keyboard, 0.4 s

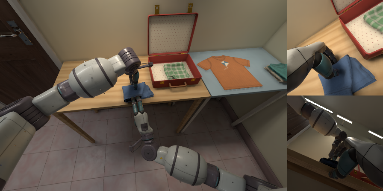R -48 575 352, -28 17 94, -1 -98 18, 71, tips 21 12 154, 30 104 155, 6 104 154. L -57 574 500, 5 97 -22, 21 -23 -95, 26, tips 22 -34 153, 29 -81 154, 6 -81 154. Base. Head -6 54. Camera 599, 0 81 59, 100 0 0

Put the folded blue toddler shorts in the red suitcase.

L> d1 s20 x1 thumb 0 -1 -1 index 1 0 0
